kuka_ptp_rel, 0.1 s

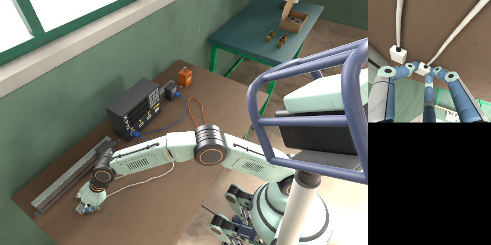R joints -38 44 57 9 40 -121, 574 502 13, 27 46 -84, -87 49 -1, 11, tips 0 -32 145, 2 2 145, -6 1 147. Torso joints 101. Base. Camera 92 557 885, 35 -55 -76, -84 -55 1

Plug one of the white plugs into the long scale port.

PTP_REL {A1 -0.09, A2 -1.85, A3 1.98, A4 -1.17, A5 -0.86, A6 2.63}
GRIP(42.4)
SET_thumb({thumb_x 0.0, thumb_y -1.3, thumb_z 1.5})
SET_index({index_x 0.5, index_y 0.6, index_z 2.9})
SET_middle({middle_x -0.8, middle_y 0.9, middle_z 3.2})
